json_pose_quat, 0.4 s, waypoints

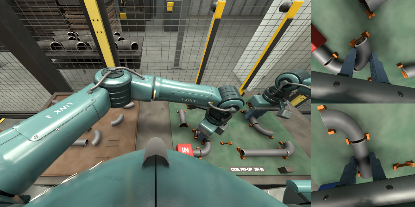R 413 -442 29, 1 0 -100, 1 100 0, 26. L 321 -194 33, 0 1 -100, 68 -73 -1, 28. Base. Head 0 49. Camera 107 0 472, 66 0 -75, 0 -100 0
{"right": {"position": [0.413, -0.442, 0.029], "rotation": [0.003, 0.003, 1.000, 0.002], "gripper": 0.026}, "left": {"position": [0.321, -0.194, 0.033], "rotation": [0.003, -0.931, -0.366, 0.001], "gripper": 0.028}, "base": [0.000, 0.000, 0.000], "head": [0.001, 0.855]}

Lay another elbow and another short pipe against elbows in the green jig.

{"right": {"gripper": 0.041}, "left": {"gripper": 0.041}}
